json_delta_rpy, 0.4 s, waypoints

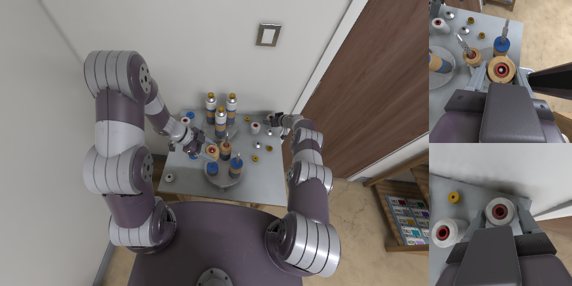R 732 -248 32, 63 30 -71, 43 -90 0, 71. L 362 59 223, 1 -71 -71, -100 0 -1, 58. Base. Camera 13 7 838, 54 6 -84, 12 -99 0

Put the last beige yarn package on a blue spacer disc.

{"right": {"position": {"x": 0.8, "y": -0.1, "z": 0.4}, "rotation": {"roll": 0.0, "pitch": -0.2, "yaw": -0.1}}, "left": {"position": {"x": -0.6, "y": 0.4, "z": -80.9}, "rotation": {"roll": 0.3, "pitch": 0.2, "yaw": 0.0}, "grip": 0.56}, "base": {"forward": 0.1, "left": 0.1, "turn_left": 0.0}}
